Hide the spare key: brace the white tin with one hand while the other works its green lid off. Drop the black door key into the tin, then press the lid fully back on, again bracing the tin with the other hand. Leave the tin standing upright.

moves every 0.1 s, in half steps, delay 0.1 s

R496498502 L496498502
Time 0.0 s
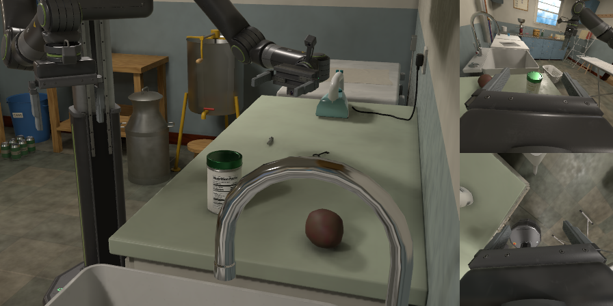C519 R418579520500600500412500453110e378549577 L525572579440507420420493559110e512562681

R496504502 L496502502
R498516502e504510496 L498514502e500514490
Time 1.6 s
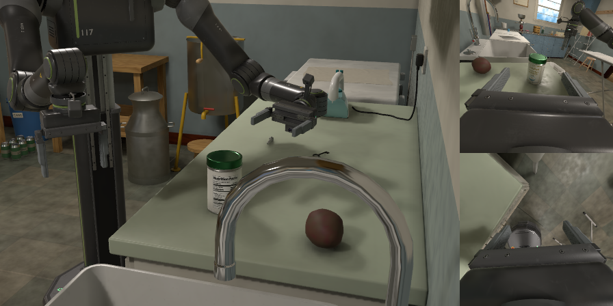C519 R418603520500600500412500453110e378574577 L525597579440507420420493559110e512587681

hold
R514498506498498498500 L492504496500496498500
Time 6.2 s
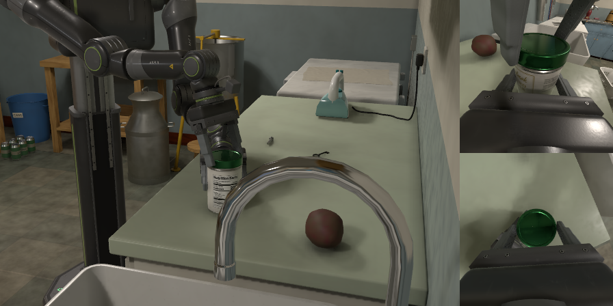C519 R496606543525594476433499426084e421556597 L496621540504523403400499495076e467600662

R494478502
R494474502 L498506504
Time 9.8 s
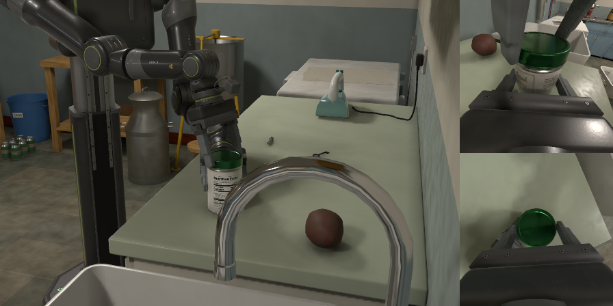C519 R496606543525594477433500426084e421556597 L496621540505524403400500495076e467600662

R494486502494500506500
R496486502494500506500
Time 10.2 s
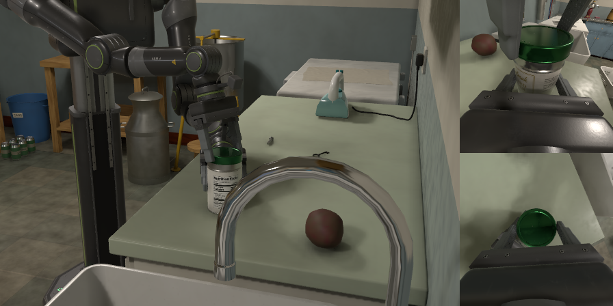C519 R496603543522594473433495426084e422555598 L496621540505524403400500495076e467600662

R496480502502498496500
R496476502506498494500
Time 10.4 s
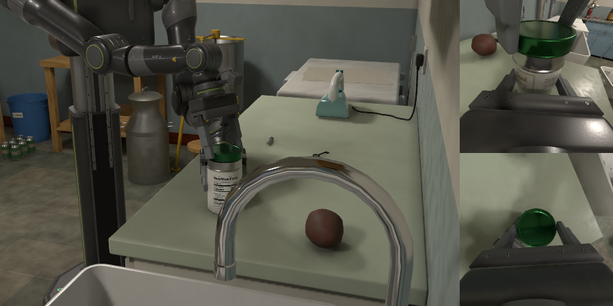C519 R496602543522594474433495426084e422555598 L496621540505524403400500495076e467600662

R494478504506500496500
R496482504504500496500
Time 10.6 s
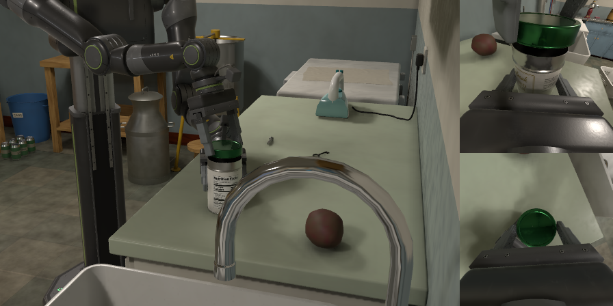C519 R496599543525594476433499426084e421555597 L496621540505524403400500495076e467600662

R496490502
hold
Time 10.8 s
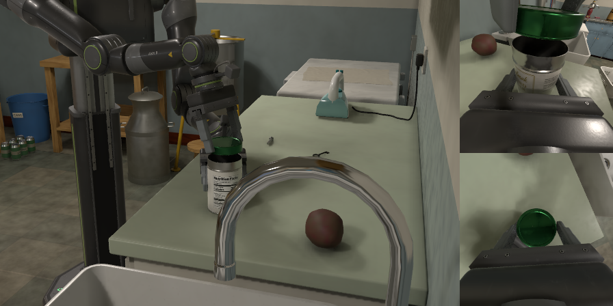C519 R496598543526594477433500426084e421555597 L496621540505524403400500495076e467600662

hold
hold
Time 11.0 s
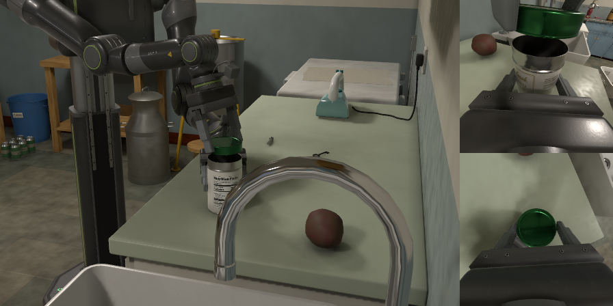C519 R496598543526594477433500426084e421555596 L496621540505524403400500495076e467600662

R482494496
R464492487
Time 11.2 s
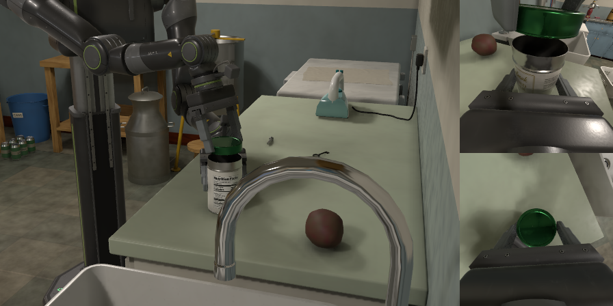C519 R495597542526594477433500426084e420556596 L496621540505524403400500495076e467600662

R441492475
R421488464
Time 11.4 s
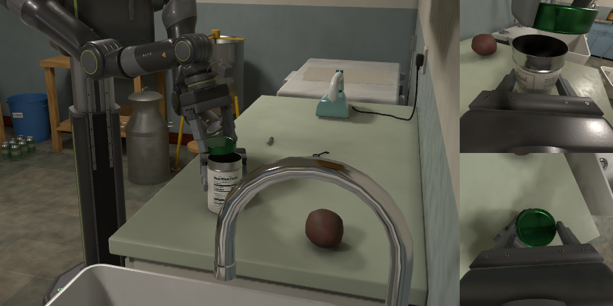C519 R489597539526594477433500426084e417560595 L496621540505524403400500495076e467600662

R409486458
R407486456
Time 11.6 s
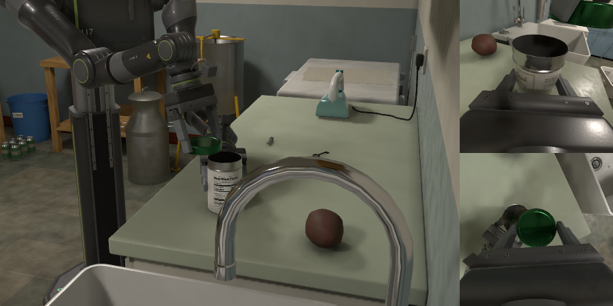C519 R479595534526594477433501426084e411565593 L496621540505524403400500495076e467600662

R409486456
R417488460
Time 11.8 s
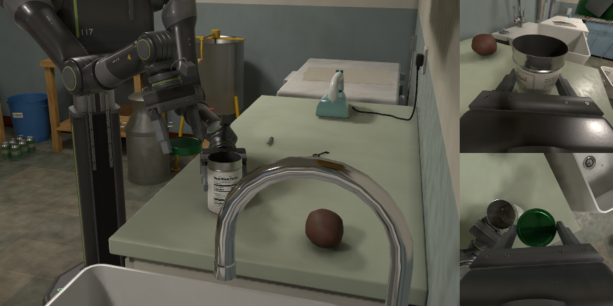C519 R472594530526594477433501426084e408567591 L496621540505524403400500495076e467600662

R439490471
R458494483
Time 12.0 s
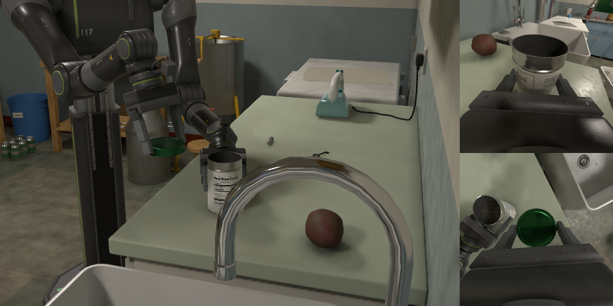C519 R463593526526594477433501426084e403570588 L496621540505524403400500495076e467600662

R478496494
hold
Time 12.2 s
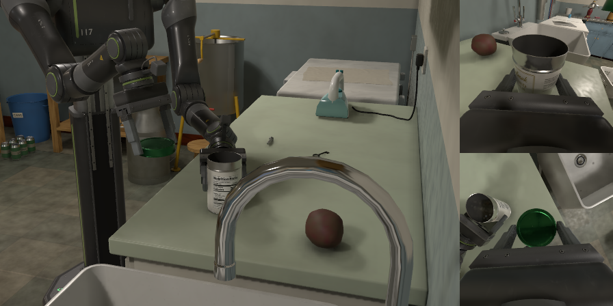C519 R460593524526594477433500426084e400571586 L496621540505524403400500495076e467600662

hold
R500498502
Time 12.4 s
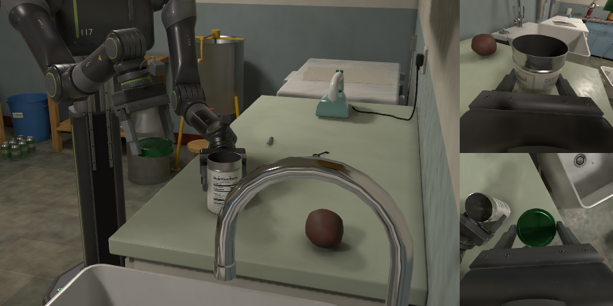C519 R459593524526594477433500426084e399571586 L496621540505524403400500495076e467600662

hold
L498496502500500500534
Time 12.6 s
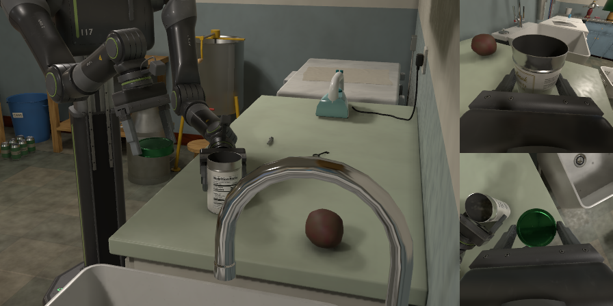C519 R460593524526594477433500426084e399571586 L496621540505524403400500495076e467600662

hold
hold
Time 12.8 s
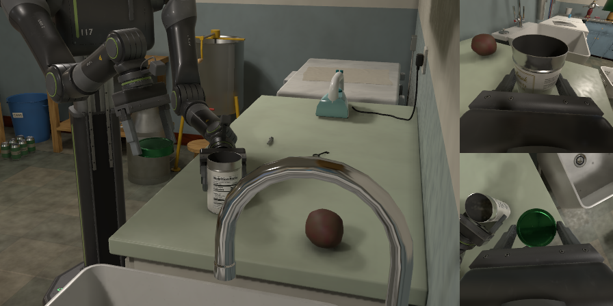C519 R460593524526594477433500426084e399571586 L496621540505524403400500495076e467600662

hold
hold
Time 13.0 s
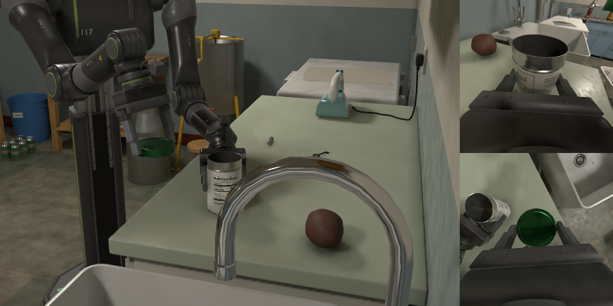C519 R460593524526594477433500426084e399571586 L496621540505524403400500495082e467600662

L498498502
hold
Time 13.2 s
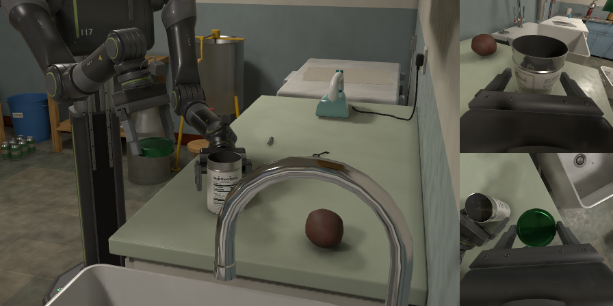C519 R460593524526594477433500426084e399571586 L495621540505524403400500495110e467600662

hold
L498494512
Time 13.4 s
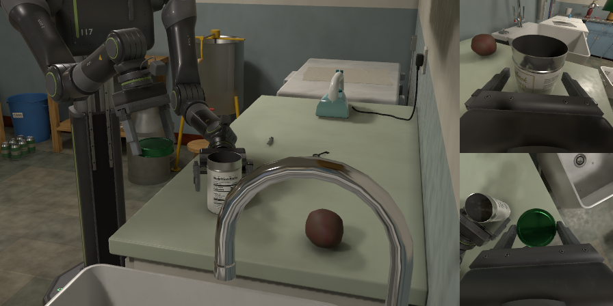C519 R460593524526594477433500426084e399571586 L495621540505524403400500495110e467600662

L497486526
L497476548
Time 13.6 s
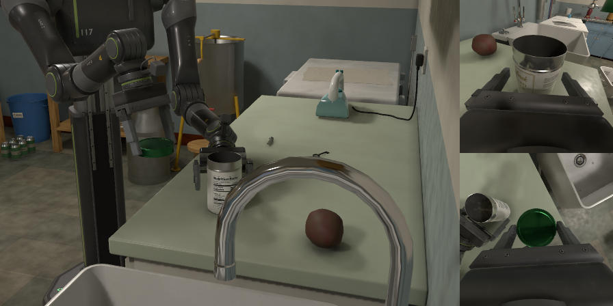C519 R460593524526594477433500426084e399571586 L495620542505524403400500495110e466601664

L496466572
L508468586506504498460
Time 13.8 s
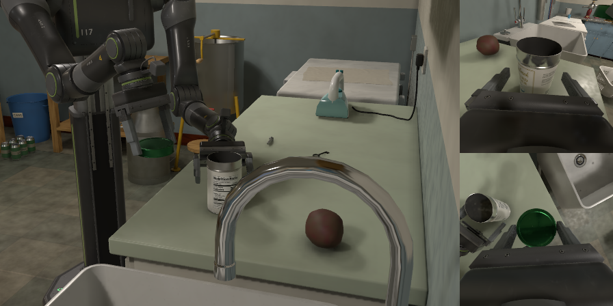C519 R460593524526594477433501426084e399571586 L495618547505524403400500495110e465603667

L530482589514512494460
L550498585520518490460
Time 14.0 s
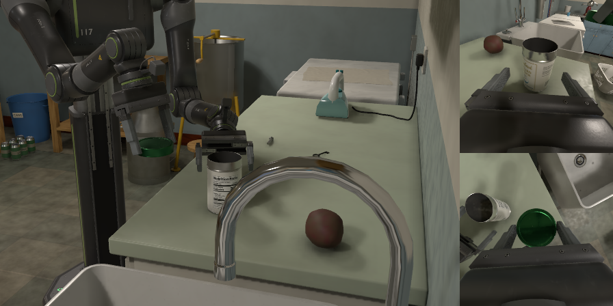C519 R459593524526594477433501426084e399571586 L498615560502530404400502499110e466606679

L562510579524522489500
L566516575526524489500
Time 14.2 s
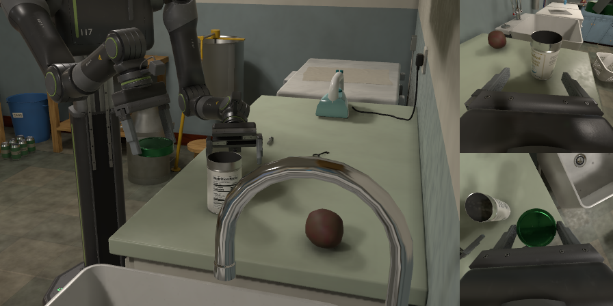C519 R460593524526594477433500426084e399571586 L503615566497536407400505505106e471606682

L566514575528524489460
L566514575528522489460
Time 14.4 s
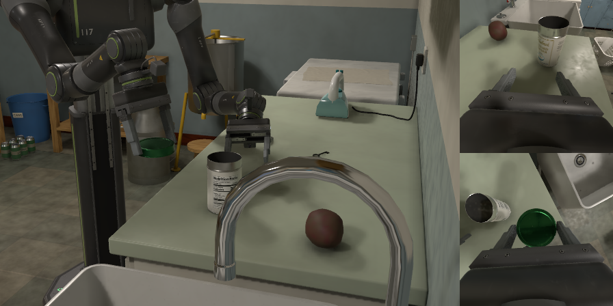C519 R460593524526594477433500426084e399570586 L511618575490546412401508515077e482604688

L564514575528522489472
L564514575528522489500
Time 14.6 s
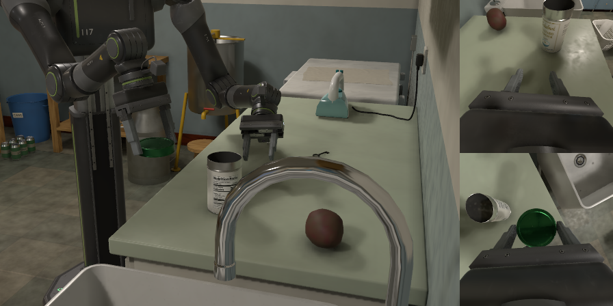C519 R460593524526594477433500426084e399570586 L518619583485555418404510524048e492601693

L566514577526524489500
L566514577526524489500
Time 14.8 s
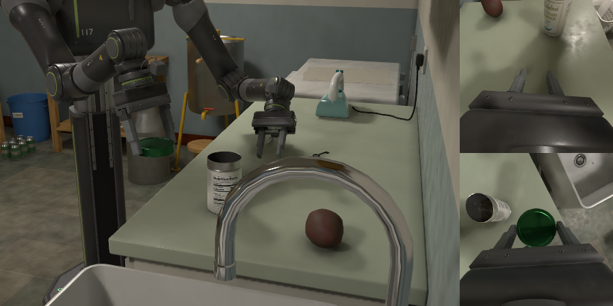C519 R460593524526594477433500426084e399571586 L528622594480566428408511537042e505594698

L566512577528522489500
L566512577528522489500
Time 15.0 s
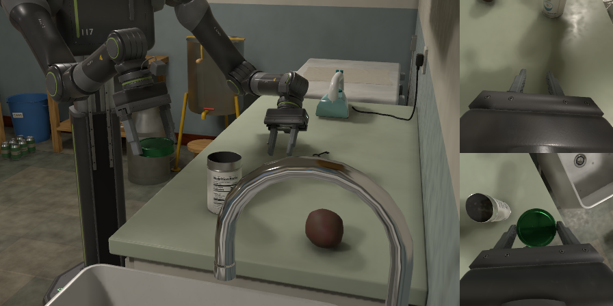C519 R460593524526594477433500426084e399571586 L536623602477574437412511546042e512589701

L568514579528522487500
L568512579528522487500
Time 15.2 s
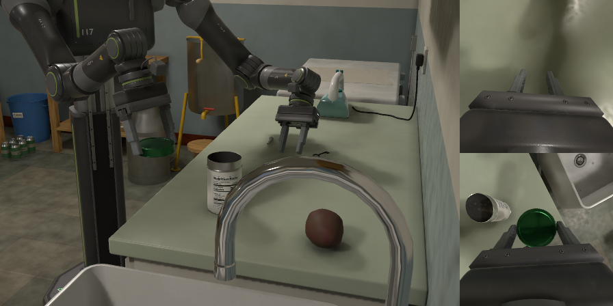C519 R460593524526594477433500426084e399571586 L541624609475580445415510552042e515587701

L568512579528522489500
L566512575528522489500
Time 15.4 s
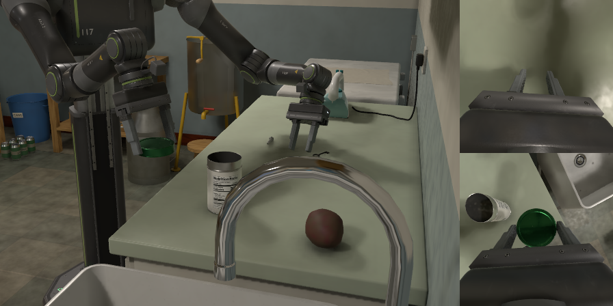C519 R460593524526594477433500426084e399571586 L549626618475586456421508560042e519582702

L562510571526522489500
L551506561522518490500
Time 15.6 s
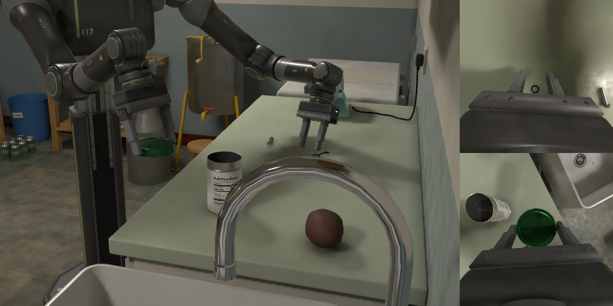C519 R460593524526594477433500426084e399571586 L559628628476592470428503569042e524577700

L535504545516512492500
L521502526508506494500
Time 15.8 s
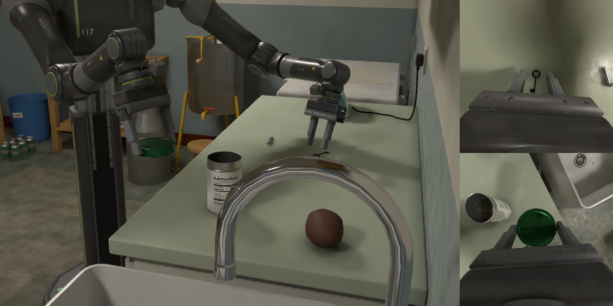C519 R460593524526594477433500426084e399571586 L562628632476594476431501572042e525576700

L508500512504502498500
hold
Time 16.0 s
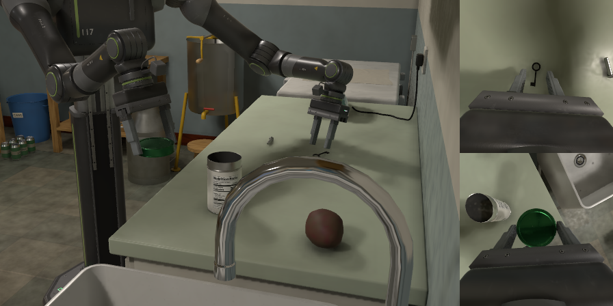C519 R460593524526594477433500426084e399571586 L565629634477595479432500573042e526575700

hold
hold
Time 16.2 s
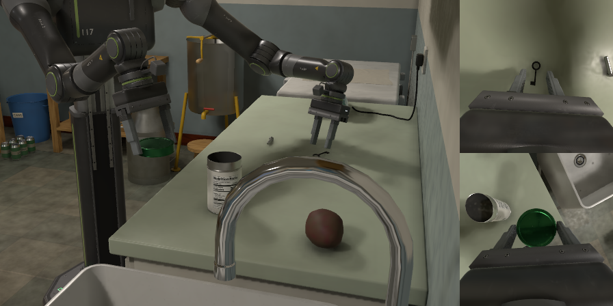C519 R460593524526594477433500426084e399571586 L565629634477595479432500574042e526575699

hold
L496504500
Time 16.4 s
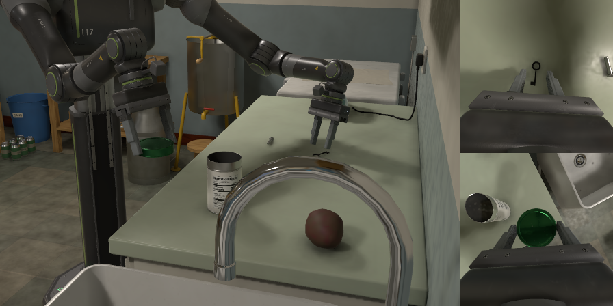C519 R460593524526594477433500426084e399571586 L565629634477595479432500573042e526575699

L496512500
L496516500
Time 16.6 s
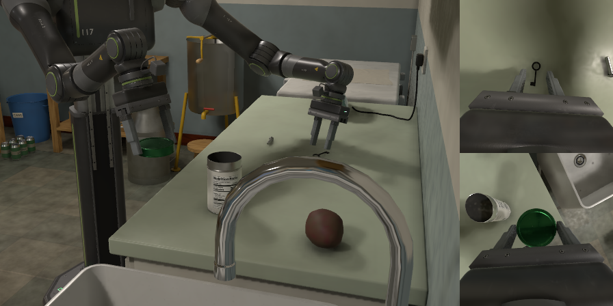C519 R460593524526594477433500426084e399571586 L564630634477595479432499574042e526575699

L498518500
L498516500
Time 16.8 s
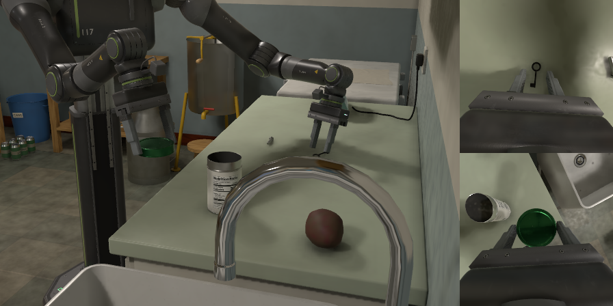C519 R460593524526594477433500426084e399571586 L564632634477595479432500573042e525576698

L498510502500500500460
L498502502500500498460
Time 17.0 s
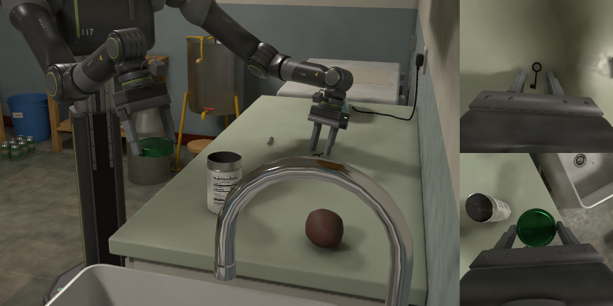C519 R460593524526594477433500426084e399571586 L565634634477595479432499574042e525576697

L496500500500500498460
hold
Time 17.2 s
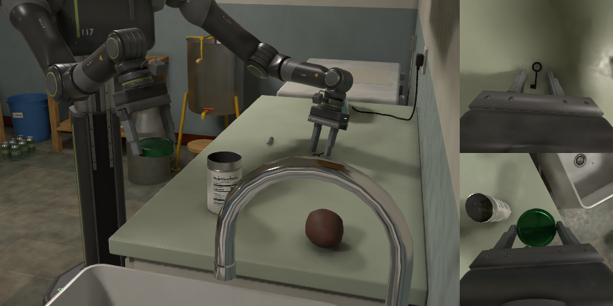C519 R460593524526594477433500426084e399571586 L565634634478595479432500574041e525576697

L498498502500500500466
L498496502
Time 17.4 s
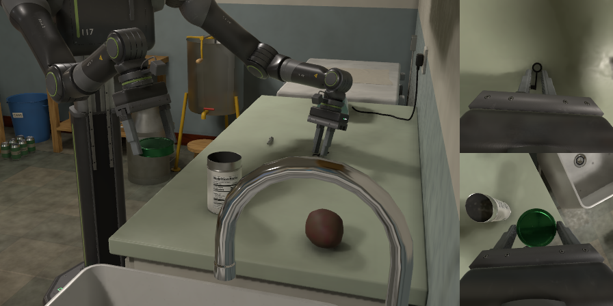C519 R460593524526594477433500426084e399571586 L564635634477595479432500574020e524577697

hold
hold
